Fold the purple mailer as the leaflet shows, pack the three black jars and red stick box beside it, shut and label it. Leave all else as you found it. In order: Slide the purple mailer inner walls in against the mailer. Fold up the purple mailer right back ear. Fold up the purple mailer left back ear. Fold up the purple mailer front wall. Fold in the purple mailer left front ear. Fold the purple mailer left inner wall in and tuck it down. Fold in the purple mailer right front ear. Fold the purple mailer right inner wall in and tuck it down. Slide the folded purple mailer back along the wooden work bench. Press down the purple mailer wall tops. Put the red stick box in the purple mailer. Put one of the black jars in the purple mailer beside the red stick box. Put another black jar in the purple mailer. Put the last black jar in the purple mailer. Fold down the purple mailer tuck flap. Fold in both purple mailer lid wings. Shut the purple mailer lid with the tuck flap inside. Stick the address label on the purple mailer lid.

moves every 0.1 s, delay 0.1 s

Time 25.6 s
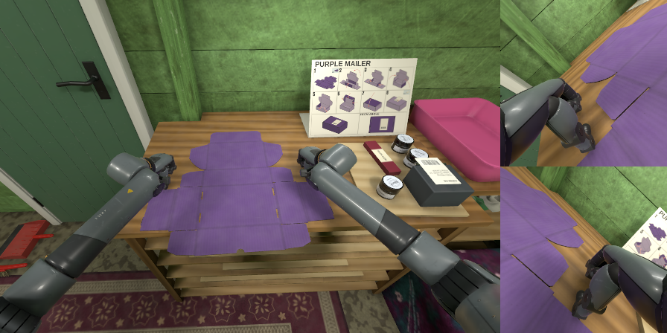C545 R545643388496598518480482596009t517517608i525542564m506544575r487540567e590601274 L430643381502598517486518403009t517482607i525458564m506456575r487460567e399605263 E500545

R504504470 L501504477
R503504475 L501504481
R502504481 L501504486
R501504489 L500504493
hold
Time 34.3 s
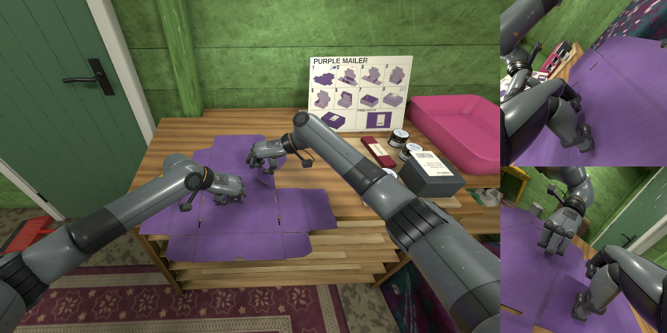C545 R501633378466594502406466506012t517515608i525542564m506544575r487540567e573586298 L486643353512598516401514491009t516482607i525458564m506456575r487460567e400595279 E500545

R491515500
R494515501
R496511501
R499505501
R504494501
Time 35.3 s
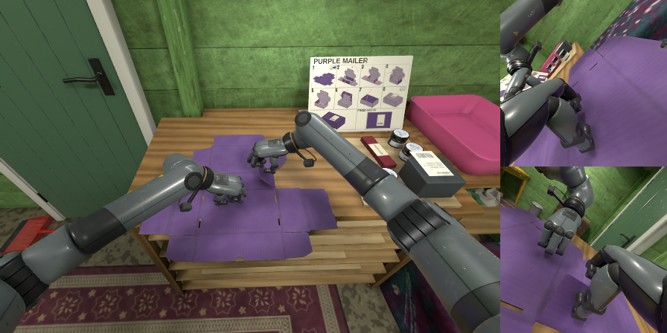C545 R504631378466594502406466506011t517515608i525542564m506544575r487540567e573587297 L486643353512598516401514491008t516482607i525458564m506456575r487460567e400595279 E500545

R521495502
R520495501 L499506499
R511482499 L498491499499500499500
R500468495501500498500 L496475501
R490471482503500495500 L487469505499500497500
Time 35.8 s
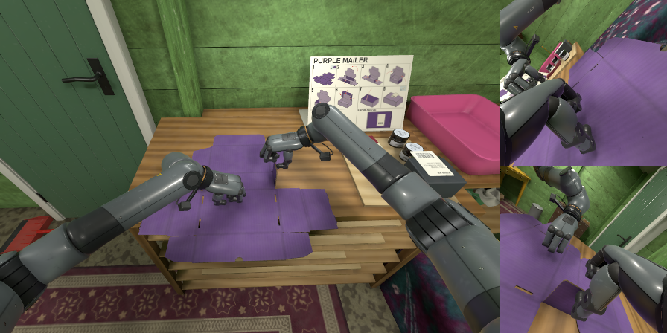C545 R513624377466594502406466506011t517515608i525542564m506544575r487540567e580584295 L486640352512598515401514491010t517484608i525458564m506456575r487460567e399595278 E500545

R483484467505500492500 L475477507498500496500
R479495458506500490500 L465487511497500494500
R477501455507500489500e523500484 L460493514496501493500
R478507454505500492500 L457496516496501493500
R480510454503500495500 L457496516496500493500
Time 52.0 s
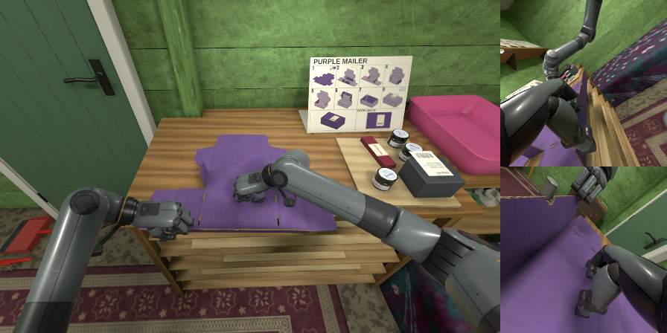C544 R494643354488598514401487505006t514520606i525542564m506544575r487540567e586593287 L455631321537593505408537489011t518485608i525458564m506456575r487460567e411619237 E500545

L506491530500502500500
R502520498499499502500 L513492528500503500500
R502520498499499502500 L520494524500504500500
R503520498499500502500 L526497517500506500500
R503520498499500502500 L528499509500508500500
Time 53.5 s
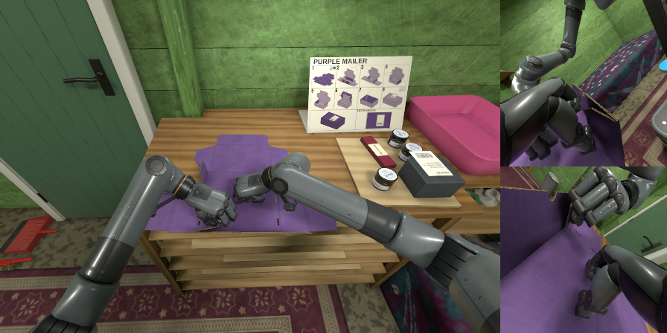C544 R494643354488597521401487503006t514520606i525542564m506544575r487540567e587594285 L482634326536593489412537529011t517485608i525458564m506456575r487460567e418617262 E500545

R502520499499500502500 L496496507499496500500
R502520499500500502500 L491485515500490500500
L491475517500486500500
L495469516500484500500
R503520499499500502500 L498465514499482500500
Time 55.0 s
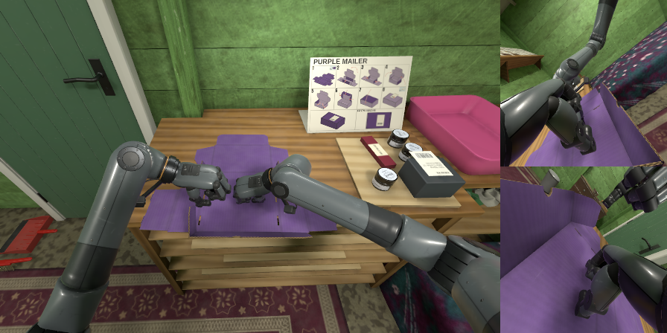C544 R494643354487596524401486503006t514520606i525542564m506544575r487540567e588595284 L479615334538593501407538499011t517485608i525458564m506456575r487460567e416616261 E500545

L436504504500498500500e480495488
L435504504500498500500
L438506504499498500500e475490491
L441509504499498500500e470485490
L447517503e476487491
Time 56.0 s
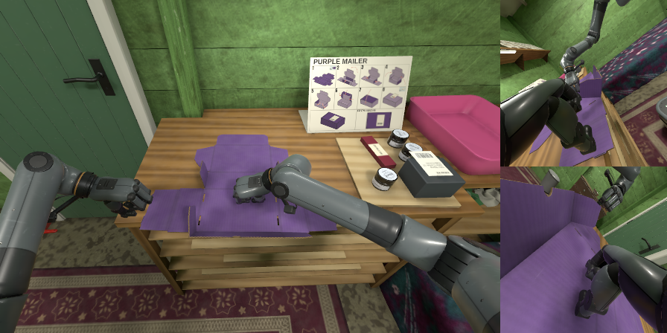C544 R494643354487596524401486503006t513520606i525542564m506544575r487540567e588595284 L427627335538592502408538494011t517485608i525458564m506456575r487460567e396608252 E500545

L491536502
L501532503
L510523503
L516513503
L520505502
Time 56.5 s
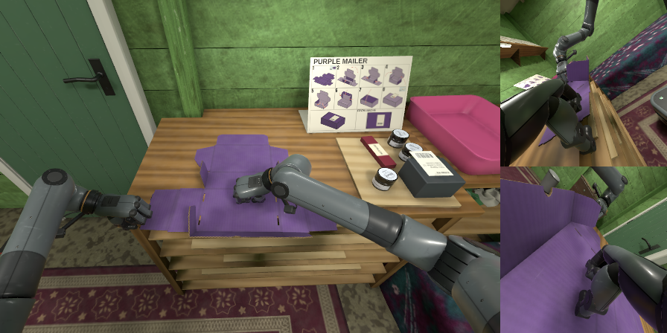C544 R494643354487596524401486503006t513520606i525542564m506544575r487540567e588594284 L422645335538593502408538494011t517485608i525458564m506456575r487460567e398609252 E500545

L520498502
L514480503
L510464504
L511457507
L515457511
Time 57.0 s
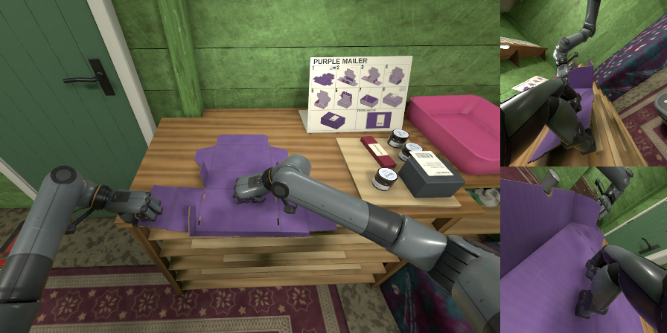C544 R494643354487596524401486503006t513520606i525542564m506544575r487540567e588594284 L430640335537593503407537494011t517485608i525458564m506456575r487460567e399610251 E500545

L521459513
L526462513
L532467512
L536471511
L541477508
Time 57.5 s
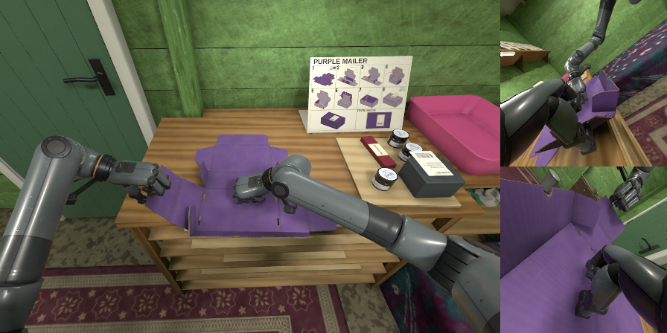C544 R494643354487596524401486503006t513520606i525542564m506544575r487540567e588594284 L440617339537593503407537494012t518485608i525458564m506456575r487460567e399607258 E500545

L544482505
L547488503
L544494503
hold
L499503503
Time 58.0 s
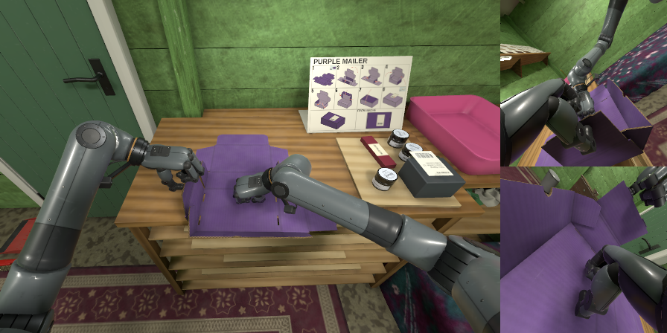C544 R494643354487596524401486503006t513520606i525542564m506544575r487540567e588594284 L465606340537593503407537494012t518485608i525458564m506456575r487460567e404608266 E500545

L477506503
L465509503
L462513503
L463515504
L464509504
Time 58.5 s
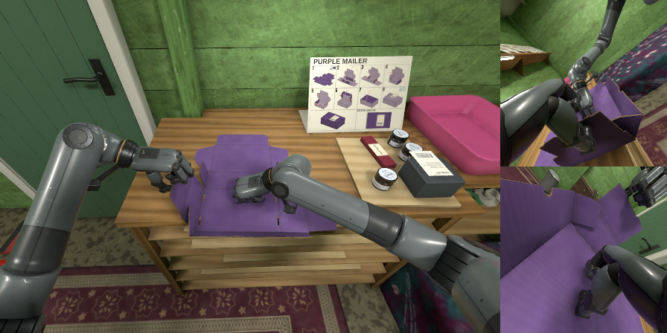C544 R494643354487596524401486503006t513520606i525542564m506544575r487540567e588595284 L457607340537593503408537494011t517485608i525458564m506456575r487460567e401607263 E500545

L468501506
L485495517501500502500
L506493529503501503500
L526496541505501504500
L537500548507501505500
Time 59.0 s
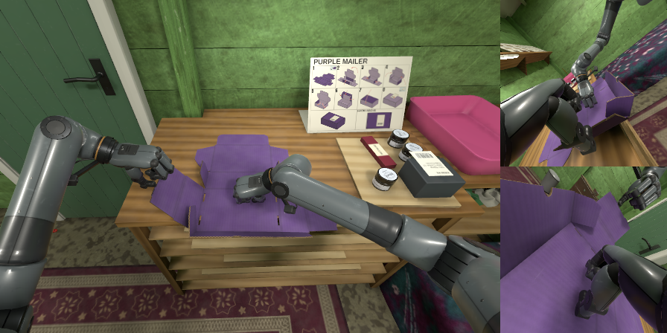C544 R494643354488596525401486503007t513520606i525542564m506544575r487540567e589595284 L444608346536593505407536495011t517485608i525458564m506456575r487460567e399604266 E500545

L541501551508501505500
L541501551508501505500
L541502551508501505500
L539502548507501505500
L526502531505500503500
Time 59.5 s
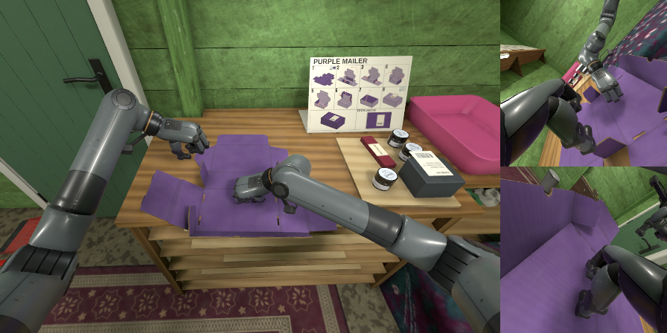C544 R494643354487596524401486503006t513520606i525542564m506544575r487540567e588594284 L464607371529594516404529502011t517485608i525458564m506456575r487460567e411596287 E500545

L510502513
hold
hold
L500504503500500500500
hold
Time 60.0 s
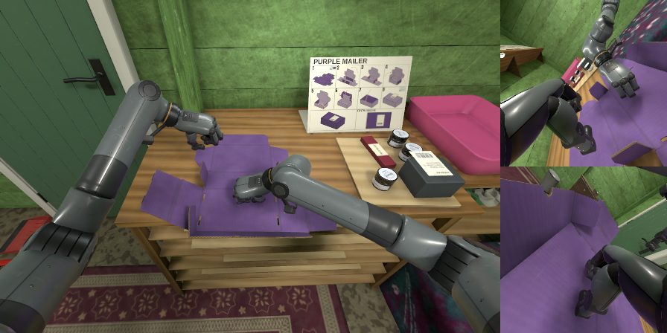C544 R494643354487596524401486503006t513520606i525542564m506544575r487540567e588595284 L471607379526594520404526504011t517485608i525458564m506456575r487460567e416593293 E500545

L500510512
L498521527
L498531535
L499535532
L500536522
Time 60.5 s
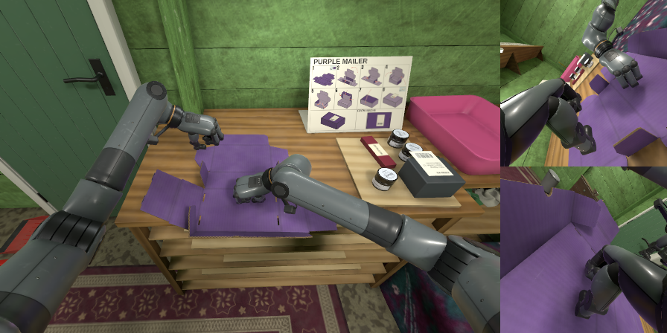C544 R494643354487596524401486503006t513520606i525542564m506544575r487540567e588595284 L470614387527594520404526504011t517485608i525458564m506456575r487460567e420589298 E500545

L499536512
L499537506
L500537502
L500529497
L500516491
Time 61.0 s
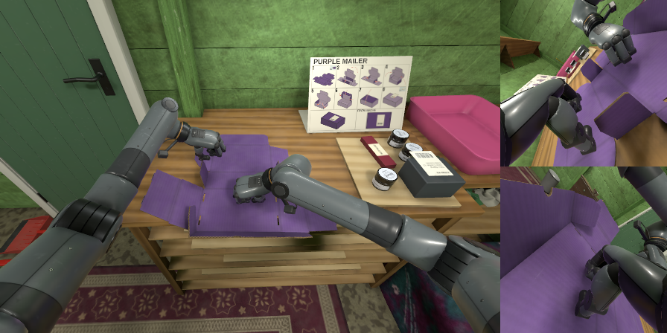C544 R494643354487596524401486503006t513520606i525542564m506544575r487540567e588594284 L470632392527594520404526504011t517485608i525458564m506456575r487460567e427588301 E500545

L500503488
L499495488
L499491488
L500490488
L500490487
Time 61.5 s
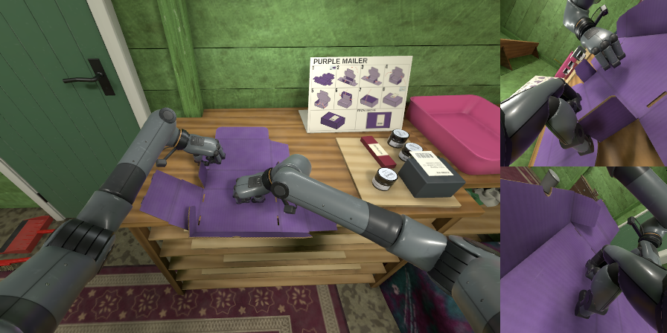C545 R493643354487596524401486503006t514520606i525542564m506544575r487540567e588594284 L470632385526594521404526504011t514485608i525458564m506456575r487460567e422595294 E500545

L500490485
L500491484
L500493484
L499496487
hold
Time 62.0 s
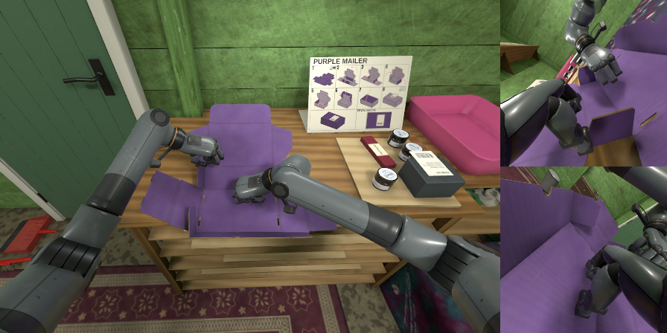C544 R493643354487596524401486503006t514520606i525542564m506544575r487540567e588594284 L470625377526594521403526505011t514485608i525458564m506456575r487460567e417599288 E500545

hold
hold
L501503495499499500500
L501501488499498500500
L501501484
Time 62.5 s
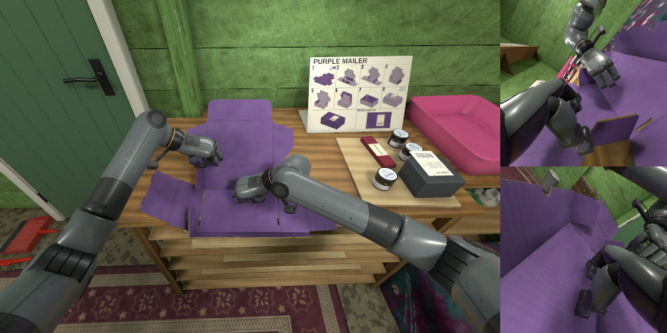C545 R493643354487596524401486503006t514520606i525542564m506544575r487540567e588594284 L470624374526594521403525504011t514485608i525458564m506456575r487460567e415601286 E500545

L501502484
L502504485
L502505485
L502507485
L501508486
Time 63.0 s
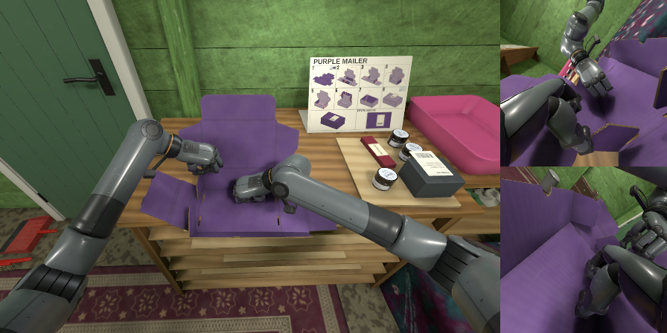C544 R493643354487596524401486503006t514520606i525542564m506544575r487540567e588595284 L470622365525594522403525503011t514485608i525458564m506456575r487460567e412605278 E500545

L501509486
L501510487
L500508493
hold
hold
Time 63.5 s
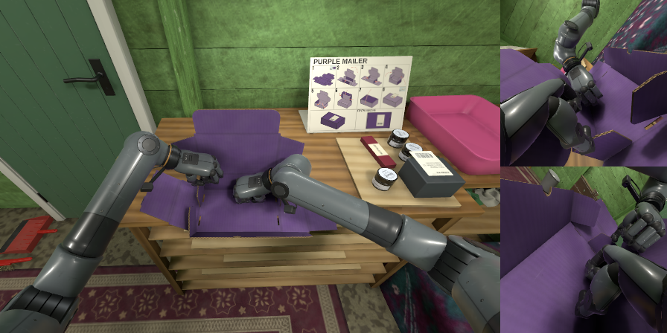C544 R494643354487596524401486503006t514520606i525542564m506544575r487540567e588595284 L471624357525594522403525503011t516485608i525458564m506456575r487460567e410608272 E500545

hold
L500506503498500499500
L500508504496500499500
L500510504493500499500
L500511504490500500500
L500512505488500499500
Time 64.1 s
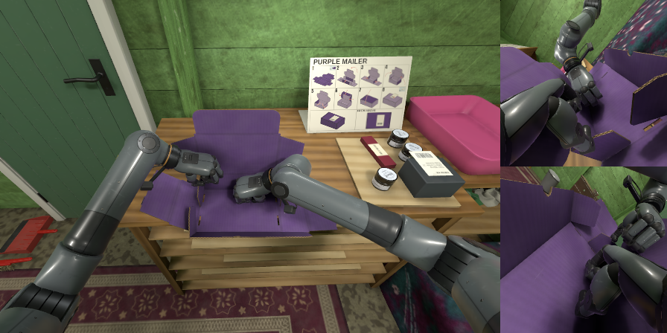C544 R494643354487596525401486503006t513520606i525542564m506544575r487540567e588595285 L471624358525595518403525502010t516484607i525458564m506456575r487460567e410608273 E500545

L500512505487500499500
L500512504487500498500
L500513504487500498500
L500513504486500498500
L500513504486500498500
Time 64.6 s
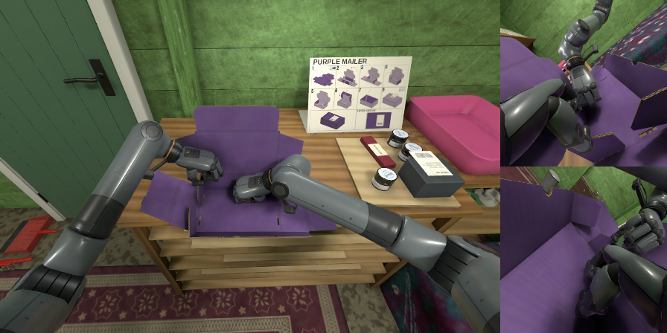C544 R494643354487596525401486502006t513520606i525542564m506544575r487540567e588595285 L471625358524597499403524497010t515484607i525458564m506456575r487460567e412604280 E500545

hold
L500513502501500498500
L500513501508500498500
L500513501510500498500
L500512501511500498500
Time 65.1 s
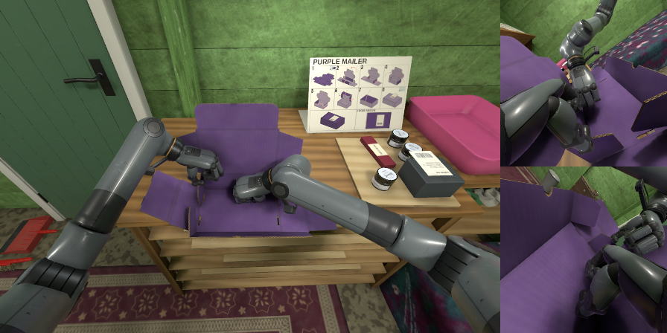C544 R494643354487596525401486502006t513520606i525542564m506544575r487540567e588595285 L471625358524597497403524497010t515484607i525458564m506456575r487460567e412604281 E500545

L500512501511500498500
L499512502508500497500
L499512503503500497500
L500512503500500498500
hold
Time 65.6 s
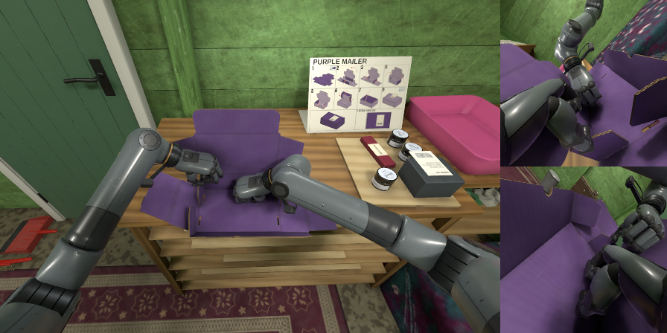C544 R494643354487596525401486502006t513520606i525542564m506544575r487540567e588595285 L471625358524596515403525501010t515483607i525458564m506456575r487460567e410607275 E500545

hold
R502507500
R503494498500501502500
R504476495504501502500
R504459491507501502500
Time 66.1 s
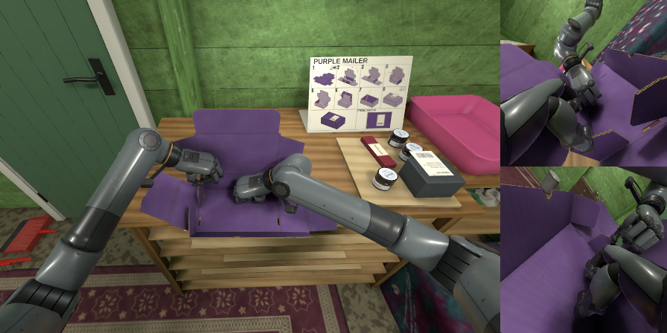C545 R494642353488596524401487503008t515518607i525542564m506544575r487540567e589594283 L471624357524596515403524501010t516484607i525458564m506456575r487460567e410607274 E500545

R504455488508501501500
R504457489508502501500 L499511502
R506466490504507505500
R508477492500512510500
R509486493496515514500
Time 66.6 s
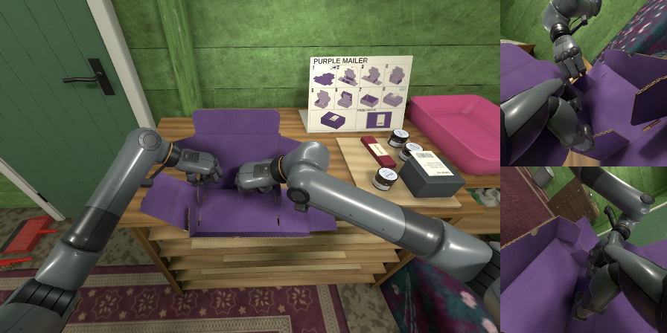C545 R496621347486592537401483504011t517515608i525542564m506544575r487540567e598591278 L471624357524596515403524501010t517483607i525458564m506456575r487460567e410607274 E500545

R510491494494518516500
R510494494492520518500
R510497494491521519500
R510499495491521520500
R510499495491522520500
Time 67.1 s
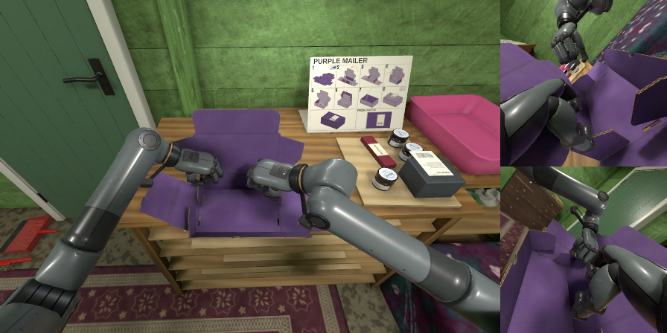C545 R502613342470589535420457541011t517515608i525542564m506544575r487540567e601601260 L471624357524596515403524501010t517483607i525458564m506456575r487460567e410607274 E500545

R509500494490522520500
R509500494490522520500
R509500494490522520500
R510500494490522520500
R510499494490522520500
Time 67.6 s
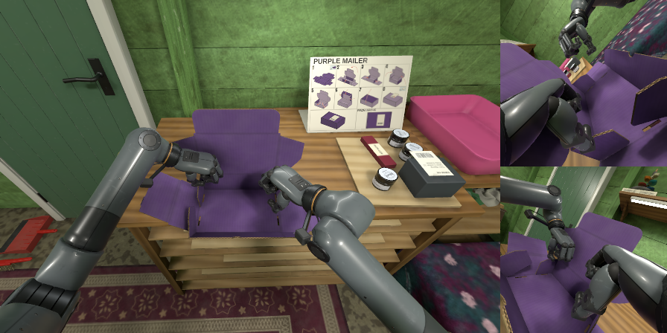C545 R507610338452580535463445575011t517515608i525542564m506544575r487540567e586617235 L471624357524596515403524501010t517483607i525458564m506456575r487460567e410607274 E500545

R509499494490522520500
R508500493490522520500e448504459
R508500493490522520500e460498465
R508499494490522520500e467495471
R507499495491521518500e471494476
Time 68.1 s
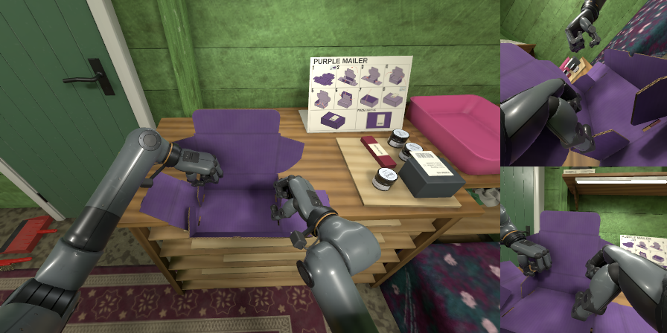C545 R513609334440566545517456588011t517515608i525542564m506544575r487540567e561622213 L471625357524596515403524501009t517483607i525458564m506456575r487460567e410607274 E500545

R504500497494513511500e481495485
R501502500498505504500e493498495
hold
hold
hold
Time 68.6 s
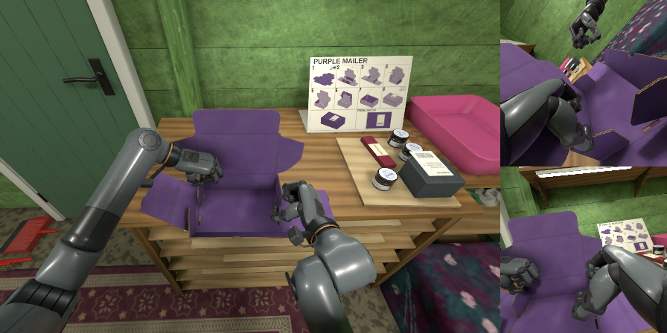C545 R516608332439560552542468585011t517515608i525542564m506544575r487540567e552620206 L471625357524596515403524501009t517483607i525458564m506456575r487460567e410607274 E500545

hold
R498502503
R498503504
hold
hold
hold
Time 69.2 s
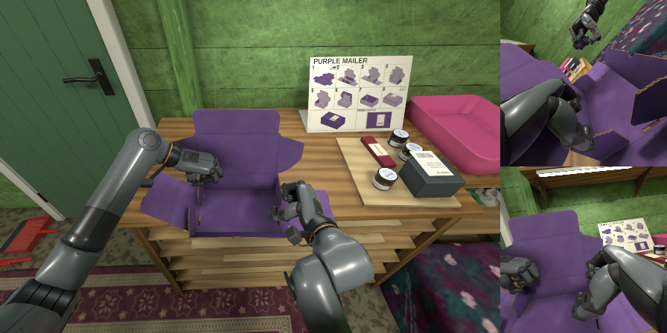C545 R515608333439560552542468585011t517515608i525542564m506544575r487540567e552620206 L471625357524596515403524501010t517483607i525458564m506456575r487460567e410607274 E500545

Rt500499502i500499506m500500502
Rt499489510i500506530m500505514r500500507
Rt499474512i503544551m500531535r500512531
Rt499461505i506574540m500560536r496552547
Rt501459489i507580510m500572518r493580531
Ri504545494m500560497r493577505
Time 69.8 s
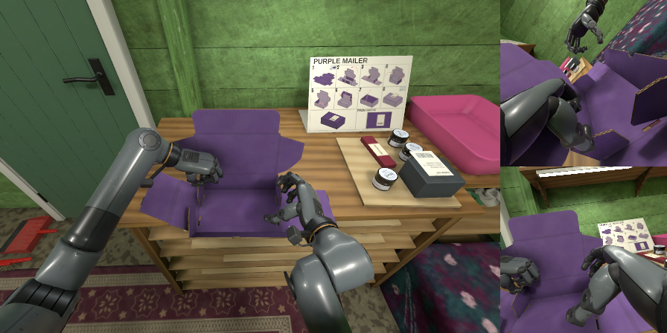C545 R515608333439560552542468585088t516485620i528595618m506585615r485568611e552620206 L471625357524596515403524501010t517483607i525458564m506456575r487460567e410607274 E500545

Rt501485489i502521490r496544489
Rt500496496r498517492
R499502502t500499499i500503499m500501500r500503499
R499509497502498502500t500505503i500497503m500495504r500496504e512496491
R499519488505495506500t500505504r501494505e528490480
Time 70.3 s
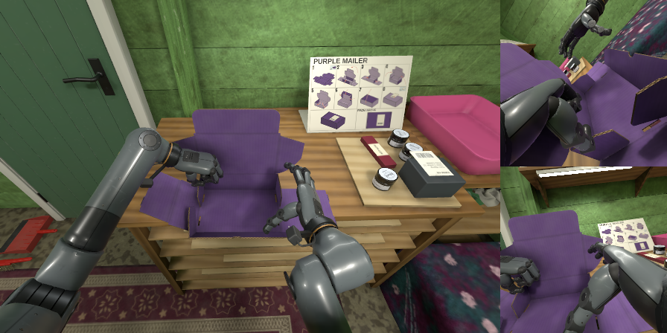C545 R515608333439559552542468585096t517464607i532629607m506630608r480629606e552620206 L471625357524596515403524501010t517483607i525458564m506456575r487460567e410607274 E500545

R501527486507494506500t500504502i499495504m500496504r501494505e534487478
R502531492509493502500t500504505i499496504m500496504r500496503
R501529500508494499500t500504505i500496504m500496504r500497502
R501525506505496498500t500504503i500498501m500498501
R499515512501499500500t499510505i500494503m500496502
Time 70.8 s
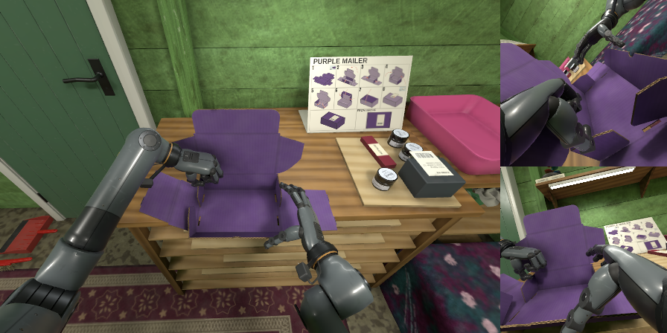C545 R515621328431549553534458584096t517473616i531622614m506623615r480622612e564616199 L471625357524596515403524501010t517484607i525458564m506456575r487460567e410607274 E500545

R497505518496502502500t499499499i500499500m500499500
R496501521492504503500t499497498
R495500520491505503500t500495497m500501500
R494502518491505503500i500501500e488508517
R494503517490505504500t501499499e492508518
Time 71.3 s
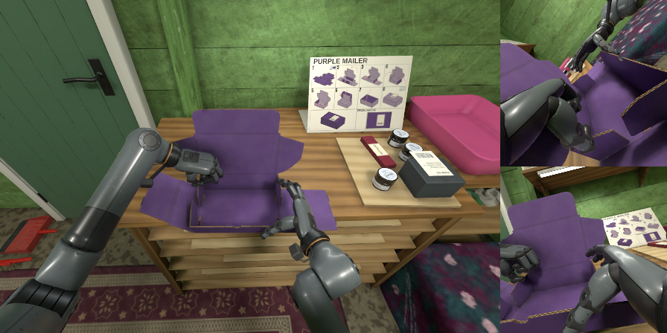C545 R513623337431551551540467586096t516471614i531620614m506622615r481621612e561620206 L471625357524596515403524501010t517484607i525458564m506456575r487460567e410607274 E500545

R493503514492501503500e501506519
R491503510495496502500
R492504507496495501500
R494505505495496502500
R495505504495498501500t500499500
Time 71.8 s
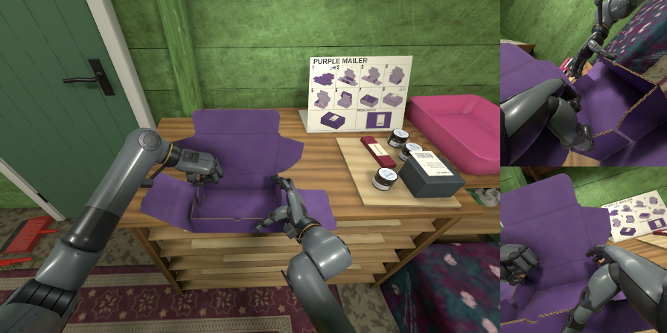C545 R509624341427553543539479590096t517469612i531621614m506622615r480622611e563622216 L471625357524596515403524501010t517484607i525458564m506456575r487460567e410607274 E500545

hold
R497503502t499499499
Rt499499499r500497502
Rr500496502
R498504502r500495503
R498505502
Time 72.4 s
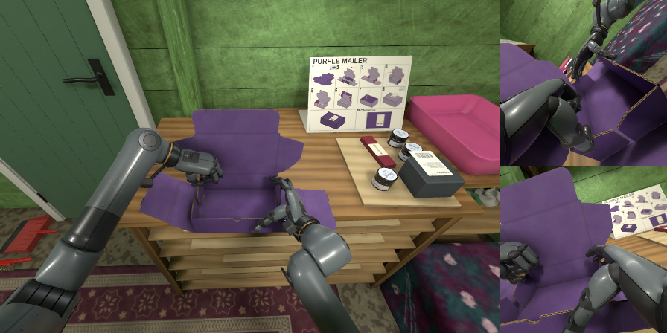C545 R509625341427554541538482591096t516467611i531621614m506622615r480624610e565622218 L471625357524596515403524501010t516484607i525458564m506456575r487460567e410607274 E500545

R498506502r501494503
R498507502
Rr501494503
R498506502t500499500r501494504
hold
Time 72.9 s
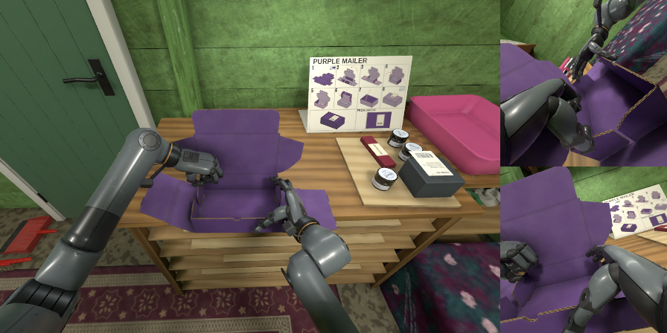C545 R509626341427554541538482591096t516467611i531621614m506622615r480623611e564622218 L471625357524596515403524501010t516484607i525458564m506456575r487460567e410607274 E500545

Rr501493504
R497504502499499501500t499498498
Rt499496497
Rt499496497r501493503
R497505502t499497498r501492503 L499503502500500500500
R497506502 L499504502499500499500
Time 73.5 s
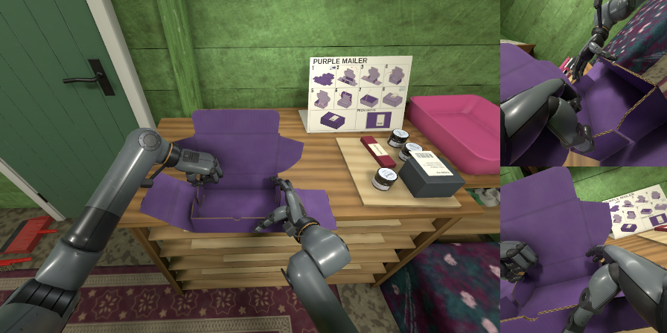C545 R509626341427554542538482591096t517467611i531621614m506622616r480622612e564622217 L470625357524596515403524501010t516484607i525458564m506456575r487460567e410607274 E500545

R498506501 L500504502499500497500
R499506500 L500502501499500497500
R499507501t498495497 L500498501
Rt498495496m500501499r501495503 L500493501
Rt498494496 L500488502
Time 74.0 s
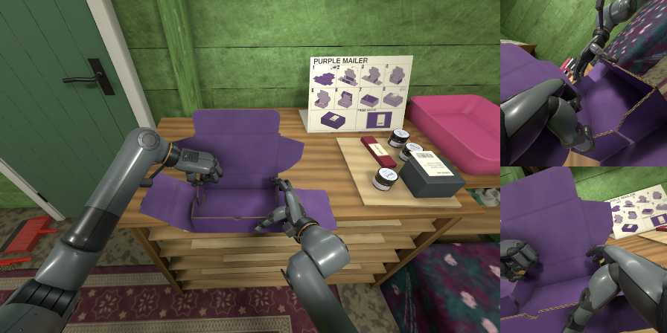C545 R509626341427554542537481591096t517469612i531621614m506621616r481620612e565622217 L471624357525596514403525501011t517485608i525458564m506456575r487460567e410607273 E500545

R500507500t499493495r500496503 L500485502
Rt500499499i500499501 L500485502
Rt500505503i500497502m500499501r501494504 L500491501
Rt500507504i500496502r501495504
Rt500507505r501494504
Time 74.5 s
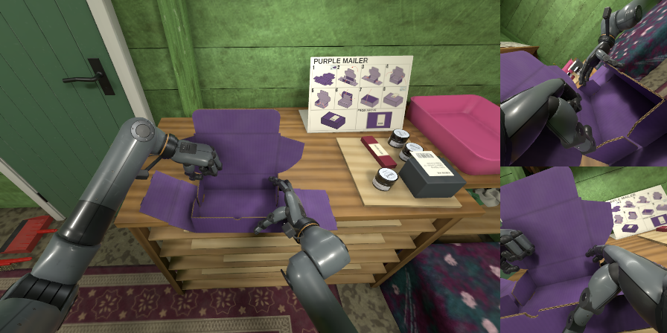C545 R509627341427554542537480591096t516468611i531620615m506621615r481621613e565622217 L471617357526596514403526501011t517485608i525458564m506456575r487460567e409605275 E500545

R499508501t500505503i500498501m500498501
hold
Rt500501500m500499500
Rt500499500i500501500
Rr501494503
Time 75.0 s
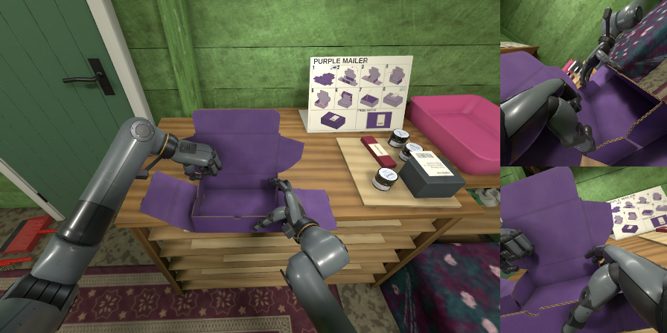C545 R509627341427554542537480591096t517475616i530616617m506620616r481620614e564622217 L471617357526596514403526501011t517485608i525458564m506456575r487460567e409605275 E500545

Rm500499501r501493504 L500501500
hold
hold
hold
Li500501501
Lt500502505i499505517m500500507
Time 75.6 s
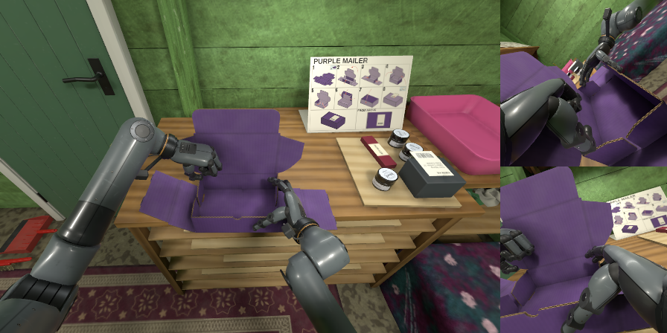C545 R509627341427554542537480590096t517475617i530617617m506620617r481620614e564622217 L471617357526596514403526501011t517485608i525458564m506456575r487460567e409605275 E500545

Lt500510512i499494545m500494525
Lt499521514i502461558m500470544
Lt500524508i505436541m500447540
Li505443514m500448523
Li503469498m500464505
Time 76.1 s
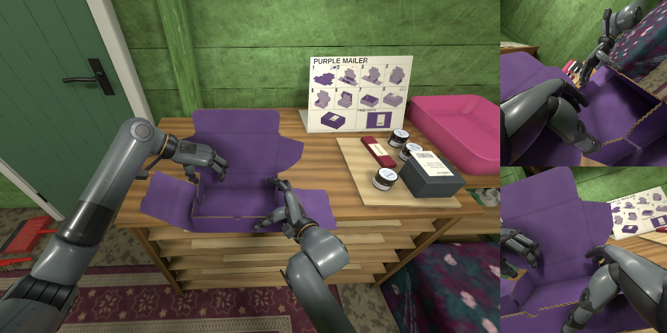C545 R509627341427554542537480590096t517475617i530617617m506620617r481620614e564622217 L471617357526596514403526501060t517504623i526426626m506430619r487460567e409605275 E500545

Lt500504500i501489497m500483500
hold
hold
Rt500498499
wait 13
L483498493500501497500t500488502i499509501m500506500
